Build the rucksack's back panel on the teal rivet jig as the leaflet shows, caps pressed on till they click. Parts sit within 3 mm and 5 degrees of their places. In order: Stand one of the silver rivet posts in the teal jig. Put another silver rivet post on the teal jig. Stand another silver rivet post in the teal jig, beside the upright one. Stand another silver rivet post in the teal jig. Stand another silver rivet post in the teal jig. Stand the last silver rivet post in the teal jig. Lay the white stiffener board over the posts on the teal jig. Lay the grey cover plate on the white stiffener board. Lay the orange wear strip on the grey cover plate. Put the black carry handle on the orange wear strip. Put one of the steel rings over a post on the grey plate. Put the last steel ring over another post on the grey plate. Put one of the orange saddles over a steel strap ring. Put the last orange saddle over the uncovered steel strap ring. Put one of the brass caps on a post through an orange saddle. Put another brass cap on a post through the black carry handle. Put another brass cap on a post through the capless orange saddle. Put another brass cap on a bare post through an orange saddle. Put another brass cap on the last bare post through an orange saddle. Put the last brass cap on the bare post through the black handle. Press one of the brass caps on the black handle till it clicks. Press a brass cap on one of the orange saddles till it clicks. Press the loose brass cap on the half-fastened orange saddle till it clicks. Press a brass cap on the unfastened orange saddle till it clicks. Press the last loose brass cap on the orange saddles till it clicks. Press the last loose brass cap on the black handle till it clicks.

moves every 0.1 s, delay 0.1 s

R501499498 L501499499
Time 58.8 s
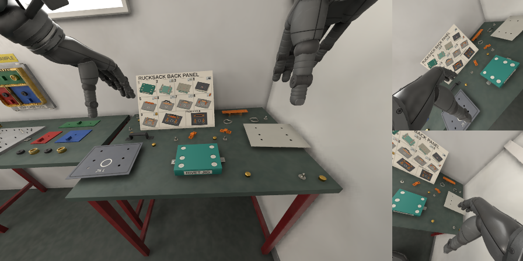C535 R535514298500600500531500595096t515488623i521606624m504606625r487607622l472604602e590495236 L446526322500600500469500405096t515512623i521394624m504394625r487393622l472396602e380509256 E518523

B504502504
B513507514
L500499500 B526514528
B537521540
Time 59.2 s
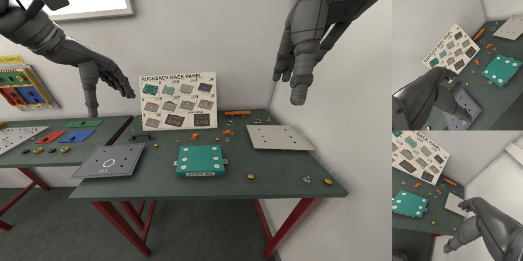C534 R535514298500600501531499595096t515488623i521606624m504606625r487607622l472604602e590495238 L446526322500600501469500405096t515512623i521394624m504394625r487393622l472396602e380510258 E518523

B546526549
R498501505 B551529555
B552530557
B551529556
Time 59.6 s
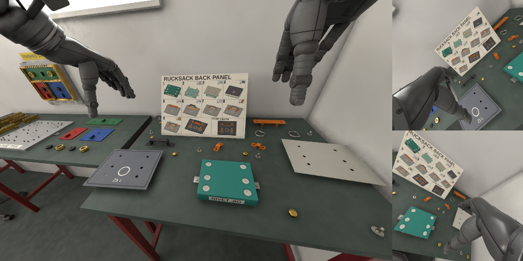C535 R535514298500600500531500595096t515488623i521606624m504606625r487607622l472604602e590495235 L446526322500600500469500405096t515512623i521394624m504394625r487393622l472396602e380509255 E518523

B545526549
B536521540
B525514528
B512506514
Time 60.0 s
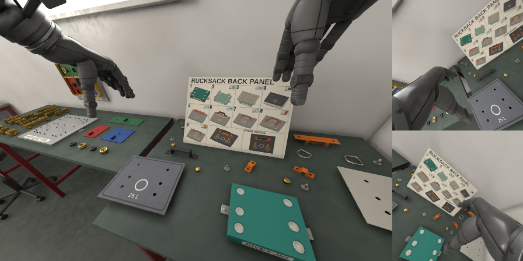C535 R535514297500600499531501595096t515488623i521606624m504606625r487607622l472604602e591494233 L446526321500600499469499405096t515512623i521394624m504394625r487393622l472396602e381509253 E518523

hold
hold
hold
hold
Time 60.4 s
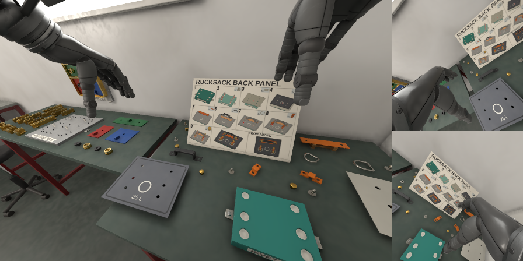C535 R535514297500600500531500595096t515488623i521606624m504606625r487607622l472604602e590495236 L446526321500600500469500405096t515512623i521394624m504394625r487393622l472396602e380509256 E518523

hold
hold
hold
hold
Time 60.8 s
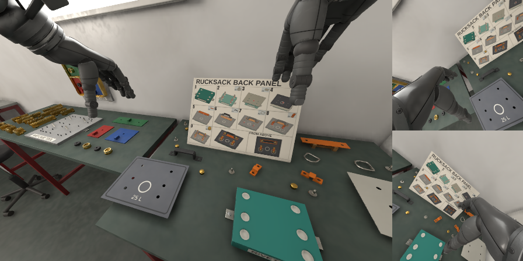C535 R535514298500600500531500595096t515488623i521606624m504606625r487607622l472604602e590495235 L446526322500600500469500405096t515512623i521394624m504394625r487393622l472396602e381509255 E518523

R501499498 L501499498
R499500500500500501500
R497502501500500503500
R493504502500500505500
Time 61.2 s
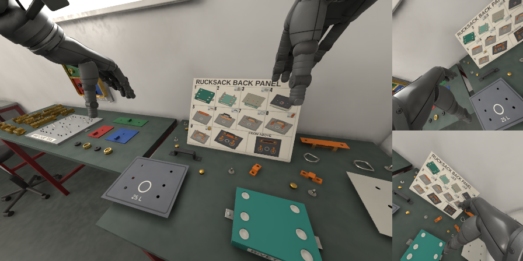C535 R534515298498600500531501595096t515488623i521606624m504606625r487607622l472604602e590495236 L446526322500600500469500405096t515512623i521394624m504394625r487393622l472396602e380510256 E518523

R490506503500501508500
R486507504500501511500 L501498498
R483509505500502514500
R480510506499502517500
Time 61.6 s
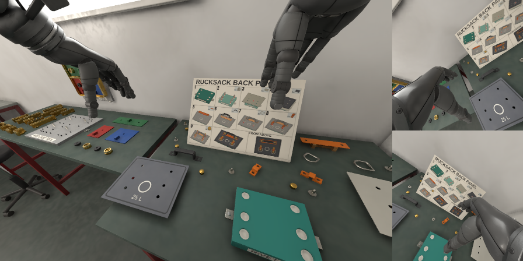C535 R528518300484599500532505595096t515488623i521606624m504606625r487607622l472604602e591498239 L446526322500600500469500405096t515512623i521394624m504394625r487393622l472396602e380510256 E518523

R477511506498503520500
R473511506497504522500
R471511505496505525500
R468510504494506528500
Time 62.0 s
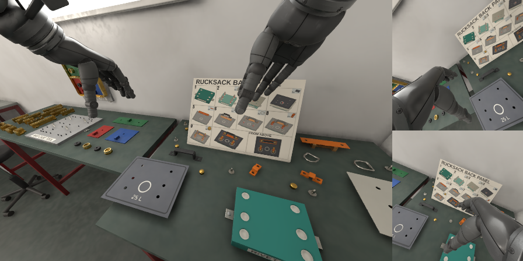C535 R516522303456590497533519592096t515488623i521606624m504606625r487607622l472604602e593504244 L446526322500600500469500405096t515512623i521394624m504394625r487393622l472396602e380509256 E518523

R467507502491507531500
R466505501488508533500
R467502500485509535500
R468498499482510537500
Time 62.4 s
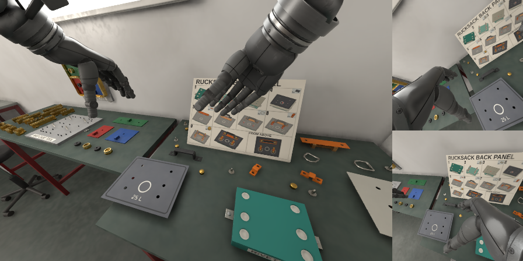C535 R501524304421561492528547583096t515488623i521606624m504606625r487607622l472604602e596513250 L446526322500600500469500405096t515512623i521394624m504394625r487393622l472396602e380509256 E518523

R470494498479511539500e507534517
R474491498475511540500
R479488499470511542500
R485484501466510542500
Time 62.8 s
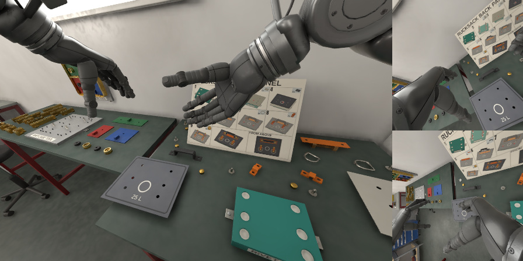C535 R489519304400507495503581558096t515488623i521606624m504606625r487607622l472604602e599526256 L446526321500600500469500405096t515512623i521394624m504394625r487393622l472396602e380509255 E518523

R491482502463509543500e505542512
R497481505459508544500e505545510
R504482507456506544500e503544508
R510482509453504545500e503544505
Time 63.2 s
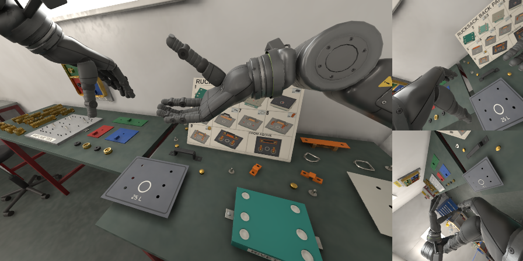C535 R486511307411457515460590517096t515488623i521606624m504606625r487607622l472604602e600539259 L446526321500600500469500405096t515512623i521394624m504394625r487393622l472396602e380510255 E518523

R514484509453501545500
R514485509457499544500
R511486510462498540500
R506488511468500536500
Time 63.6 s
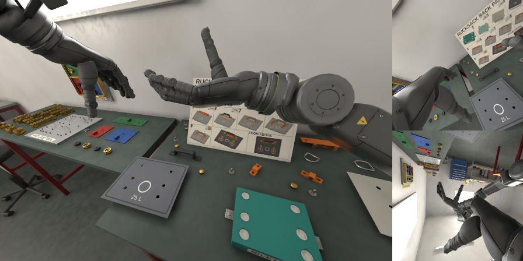C535 R493503313451433557413538469096t515488623i521606624m504606625r487607622l472604602e601556260 L446526321500600500469500405096t515512623i521394624m504394625r487393622l472396602e380509255 E518523

R502494515471503530500e493499505
R502502520472506526500e492494506
R506511526471510522500e490492507
R512518532470513520500
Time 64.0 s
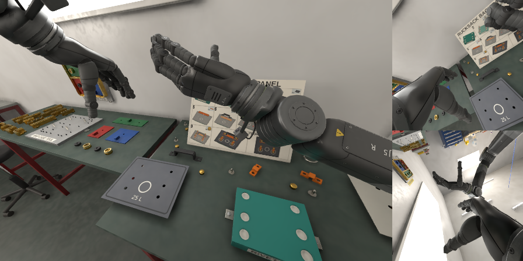C535 R496504323480449584405489471096t515488623i521606624m504606625r487607622l472604602e598554263 L446526322500600500469500405096t515512623i521394624m504394625r487393622l472396602e380510256 E518523

R518523536468516518500e491492506
R523525538467517517500e490494507
R525527535467517515500e489496507
R526528531467515513500e490498506
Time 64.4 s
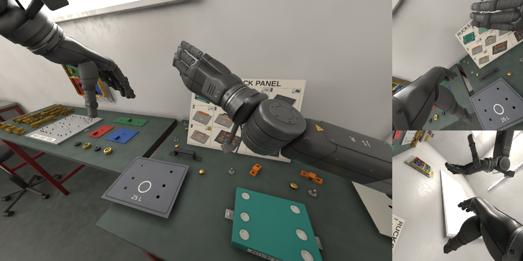C535 R505516339509490599408460504096t515488623i521606624m504606625r487607622l472604602e594552265 L446526321500600500469500405096t515512623i521394624m504394625r487393622l472396602e380509255 E518523

R523530524468513511500e490499506
R520533517467511509500e490501506
R515535510467509507500e490501506
R510535502468507506500e489500506
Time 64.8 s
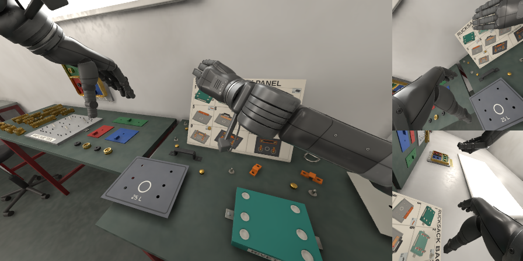C535 R513532347523536590417459538096t515488623i521606624m504606625r487607622l472604602e591552268 L446526321500600500469500405096t515512623i521394624m504394625r487393622l472396602e380509255 E518523

R506536494469505504500e491500505
R503533488470502503500e491500505
R501529484471500502500e492500504
R501527480472499502500e492501504
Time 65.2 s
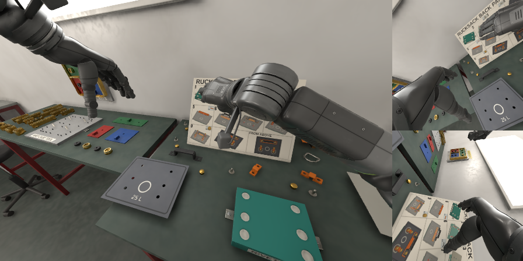C535 R515547342524571566421475555096t515488623i521606624m504606625r487607622l472604602e587552269 L446526321500600500469500405096t515512623i521394624m504394625r487393622l472396602e380509255 E518523

R502523478474499502500
R505520479476499503500
R509517480477500505500
R514514482479502507500
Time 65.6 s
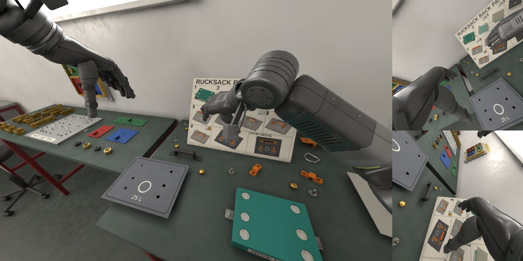C535 R516557333519590538420492560096t515488623i521606624m504606625r487607622l472604602e587553270 L446526321500600500469500405096t515512623i521394624m504394625r487393622l472396602e381509255 E518523

R521513485480504508500e510505495
R526511489482506509500e515505492
R529509493484508510500e517506490
R527507495487509509500e515507491
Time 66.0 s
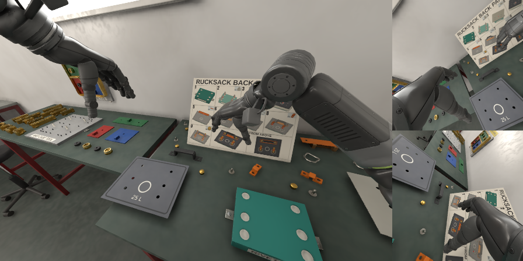C535 R525562328509599513426498567096t515488623i521606624m504606625r487607622l472604602e592556267 L446526321500600500469500405096t515512623i521394624m504394625r487393622l472396602e380509255 E518523

R523506496490508508500e514506491
R518504497493506506500
R513502498496504504500
R508501498497503502500
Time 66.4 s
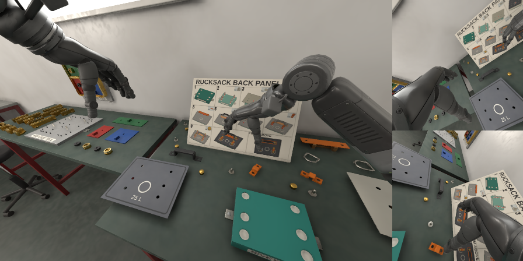C535 R532565327501600501432500573096t515488623i521606624m504606625r487607622l472604602e597558264 L446526321500600500469500405096t515512623i521394624m504394625r487393622l472396602e380510255 E518523

R504500498
hold
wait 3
R501498498
hold
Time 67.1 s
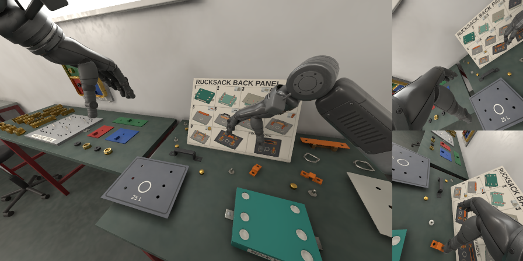C535 R533565326500600500433500574096t515488623i521606624m504606625r487607622l472604602e597558263 L446526321500600500469500405096t515512623i521394624m504394625r487393622l472396602e380510255 E518523

R501498498
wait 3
Ri498500500m500487500r500495501
Ri496500500m500461491r500472499l501485506
Ri495500500m501444468r501440477l505454502
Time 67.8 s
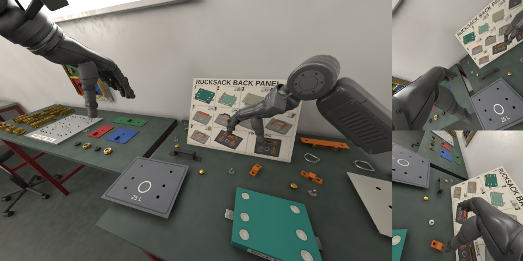C535 R533565326500600500433500574096t515488623i520606624m504598625r487603622l472604602e597558263 L446526321500600500469500405096t515512623i521394624m504394625r487393622l472396602e380510255 E518523

Rm502454454r502442452l507437477
Ri498500500m502478460r505467448l506454454
Rr502492472l504482458
hold
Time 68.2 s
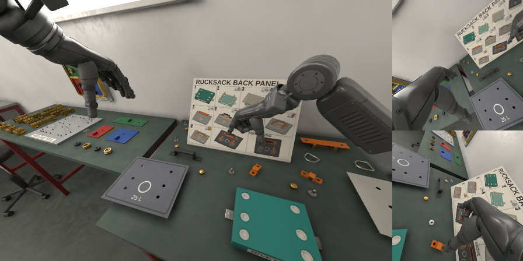C535 R533565326500600500433500574072t515488623i516605624m506544578r490540572l478537572e597558263 L446526321500600500469500405096t515512623i521394624m504394625r487393622l472396602e380510255 E518523

Rr500500498l501500496
R500499498500501501500t500504501i500496501r500501496l501501498
R498500496500504501500t500510501i500490501l500501498
R495504495500508500500t500512501i500488501
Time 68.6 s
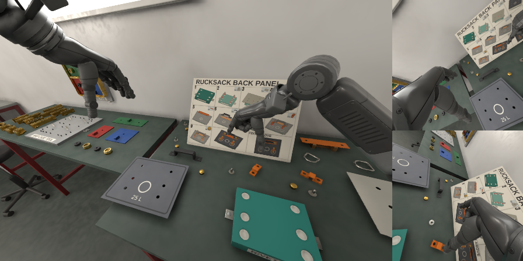C535 R533565326500600500434500575068t515490624i515603625m506544574r490540568l479539561e597558263 L446526321500600500469500405096t515512623i521394624m504394625r487393622l472396602e380510255 E518523

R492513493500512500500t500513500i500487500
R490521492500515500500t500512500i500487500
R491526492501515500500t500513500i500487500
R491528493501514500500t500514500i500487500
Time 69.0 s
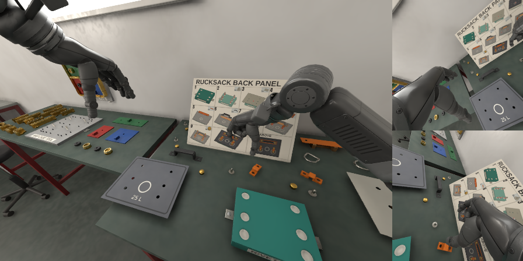C535 R530571324500600500448500585043t515506624i516585625m506544574r490540567l478539560e598562263 L446526321500600500469500405096t515512623i521394624m504394625r487393622l472396602e380510255 E518523

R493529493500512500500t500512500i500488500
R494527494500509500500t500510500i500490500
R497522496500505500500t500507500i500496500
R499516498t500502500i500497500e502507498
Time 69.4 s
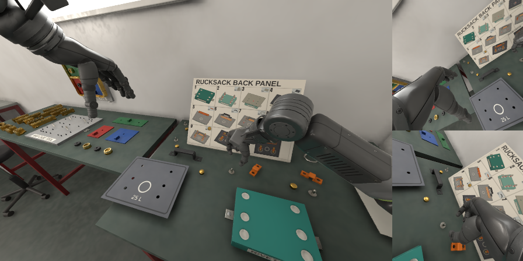C535 R527583322500600500461500592022t515521624i516571625m506544574r490540567l478539560e598568262 L446526322500600500469500405096t515512623i521394624m504394625r487393622l472396602e380510255 E518523

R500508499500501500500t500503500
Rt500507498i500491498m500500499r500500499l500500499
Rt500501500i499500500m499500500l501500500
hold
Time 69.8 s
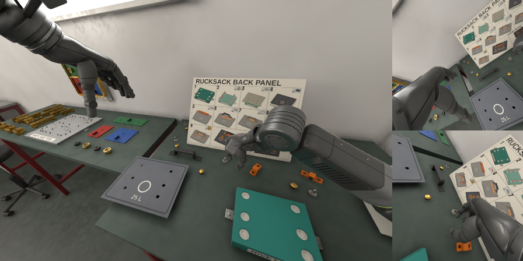C535 R526586321500600500463500593013t515526624i516566624m506544574r490540566l478539559e598568261 L446526321500600500469500405096t515512623i521394624m504394625r487393622l472396602e380509255 E518523

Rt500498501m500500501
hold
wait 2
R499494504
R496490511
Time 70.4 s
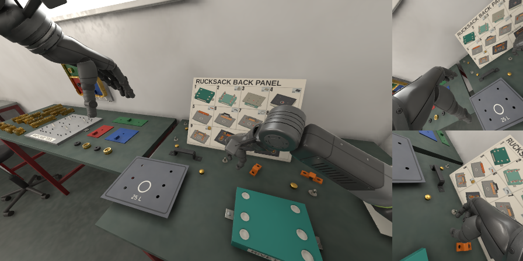C535 R526585321500600500463500593017t515524625i515569625m506544575r490540566l479539559e598568262 L446526321500600500469500405096t515512623i521394624m504394625r487393622l472396602e380509255 E518523

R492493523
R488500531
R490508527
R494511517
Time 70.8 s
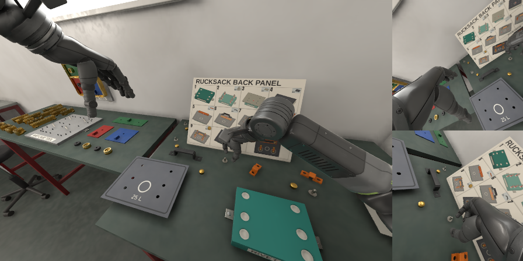C535 R523584331500600500463500593017t515524625i515569625m506544575r490540566l479539559e590566267 L446526321500600500469500405096t515512623i521394624m504394625r487393622l472396602e380509255 E518523

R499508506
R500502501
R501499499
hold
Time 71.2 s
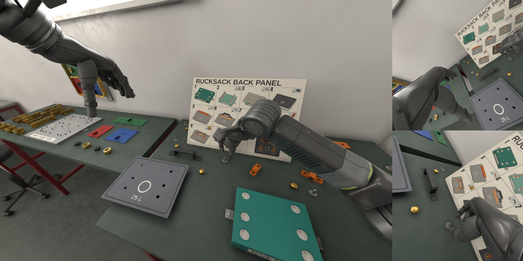C535 R522587334500600500463500593017t515524625i515569625m506544575r490540566l479539559e589567267 L446526321500600500469500405096t515512623i521394624m504394625r487393622l472396602e380509255 E518523

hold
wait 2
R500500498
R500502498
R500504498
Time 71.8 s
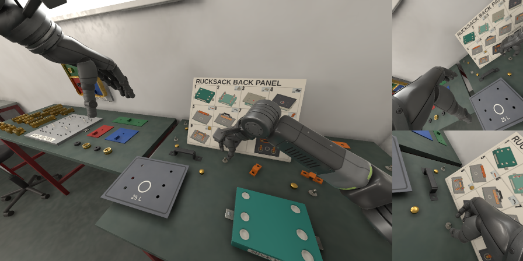C535 R521587334500600500463500593017t515524625i515569625m506544575r490540566l479539559e590568267 L446526321500600500469500405096t515512623i521394624m504394625r487393622l472396602e380509255 E518523

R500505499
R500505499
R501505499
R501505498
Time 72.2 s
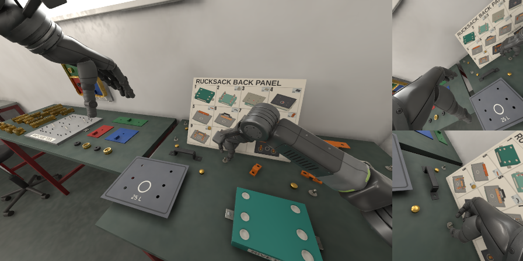C535 R521590334500600500463500593017t515524625i515569625m506544575r490540566l479539559e590569267 L446526321500600500469500405096t515512623i521394624m504394625r487393622l472396602e380509255 E518523

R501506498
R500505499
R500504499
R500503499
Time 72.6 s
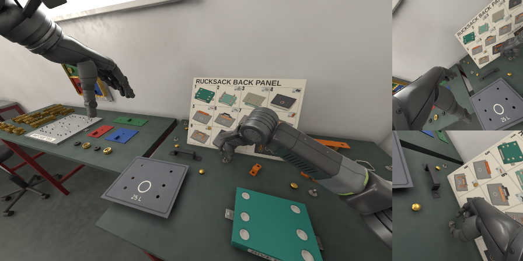C535 R521592334500600500463500593017t515524625i515569625m506544575r490540566l479539559e590570266 L446526321500600500469500405096t515512623i521394624m504394625r487393622l472396602e380509255 E518523

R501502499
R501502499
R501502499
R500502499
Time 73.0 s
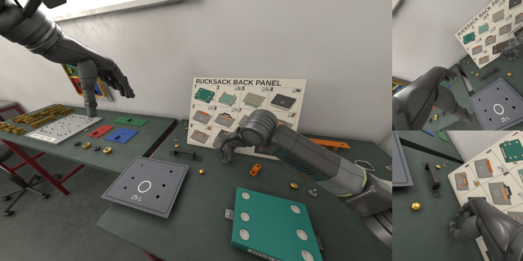C535 R521594334500600500463500593017t515524625i515569625m506544575r490540566l479539559e590571266 L446526321500600500469500405096t515512623i521394624m504394625r487393622l472396602e380509255 E518523

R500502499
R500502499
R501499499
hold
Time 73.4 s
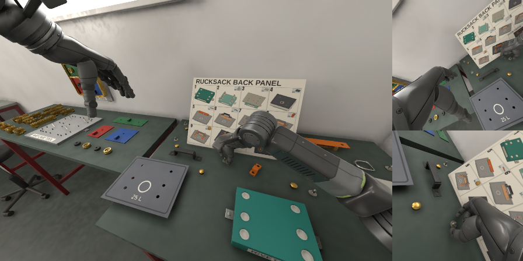C535 R521594335500600500463500593017t515525624i515569625m506544575r490540566l479539559e590572266 L446526321500600500469500405096t515512623i521394624m504394625r487393622l472396602e380509255 E518523

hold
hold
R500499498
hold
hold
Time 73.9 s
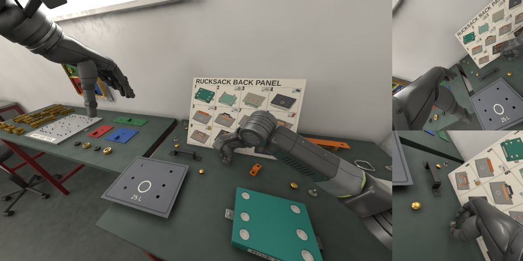C535 R521594334500600500463500593017t515525624i515569625m506544575r490540566l479539559e590572266 L446526321500600500469500405096t515512623i521394624m504394625r487393622l472396602e380509255 E518523

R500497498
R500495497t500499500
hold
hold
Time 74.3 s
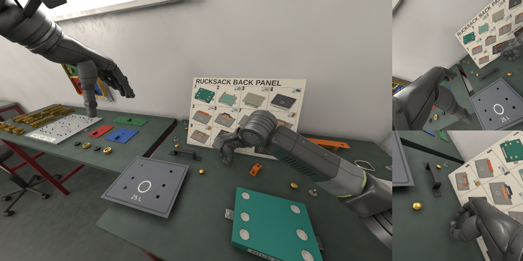C535 R521593334500600500463500593017t515524624i515570625m506544575r490540566l479539559e590571266 L446526321500600500469500405096t515512623i521394624m504394625r487393622l472396602e380509255 E518523

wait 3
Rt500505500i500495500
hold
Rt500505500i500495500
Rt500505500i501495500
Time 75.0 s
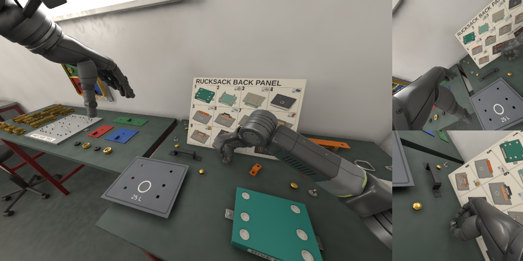C535 R521593334500600500463500593011t515529624i515565625m506544575r490540566l479539559e590571266 L446526321500600500469500405096t515512623i521394624m504394625r487393622l472396602e380509255 E518523

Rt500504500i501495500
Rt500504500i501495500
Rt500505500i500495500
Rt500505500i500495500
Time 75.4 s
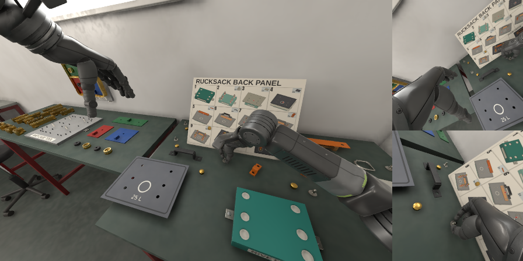C535 R521593334500600500463500593003t515534625i516559626m506544575r490540566l479539559e590571266 L446526321500600500469500405096t515512623i521394624m504394625r487393622l472396602e380509255 E518523

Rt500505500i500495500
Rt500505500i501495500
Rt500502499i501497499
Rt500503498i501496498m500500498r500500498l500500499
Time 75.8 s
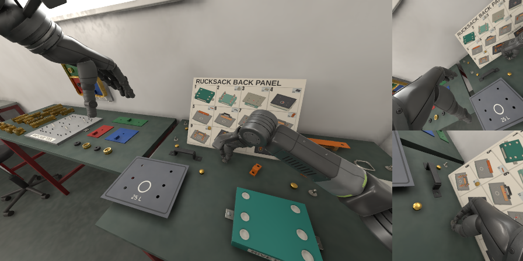C535 R521593334500600500463500593000t515537625i516556626m506544575r490540566l479539559e590571266 L446526321500600500469500405096t515512623i521394624m504394625r487393622l472396602e380509255 E518523

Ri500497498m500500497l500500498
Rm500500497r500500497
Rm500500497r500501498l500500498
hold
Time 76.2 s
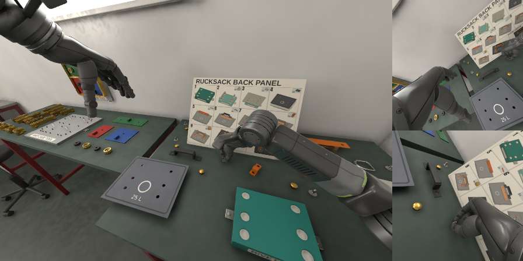C535 R521593334500600500463500593000t515537624i516556625m506544571r490541563l479539557e590571266 L446526321500600500469500405096t515512623i521394624m504394625r487393622l472396602e380509255 E518523

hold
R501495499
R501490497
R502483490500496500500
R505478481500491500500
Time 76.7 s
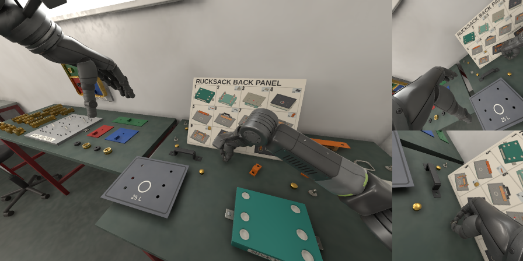C535 R521591333500600500462500593000t515537624i516556625m506544570r490541562l479539557e591570266 L446526321500600500469500405096t515512623i521394624m504394625r487393622l472396602e380509255 E518523

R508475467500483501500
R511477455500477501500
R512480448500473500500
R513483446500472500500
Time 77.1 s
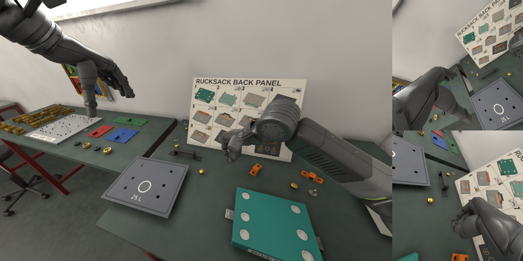C535 R524582320499600500441499580000t515537624i516556625m506544570r490541562l479539557e600569260 L446526321500600500469500405096t515512623i521394624m504394625r487393622l472396602e380509255 E518523

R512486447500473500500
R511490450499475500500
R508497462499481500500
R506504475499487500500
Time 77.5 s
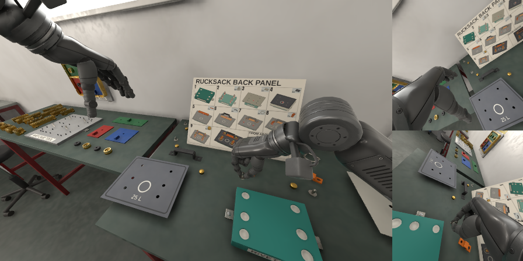C535 R529578300500600501416499555000t515537624i516556625m506544570r490541562l479539557e607570253 L446526321500600500469500405096t515512623i521394624m504394625r487393622l472396602e380509256 E518523

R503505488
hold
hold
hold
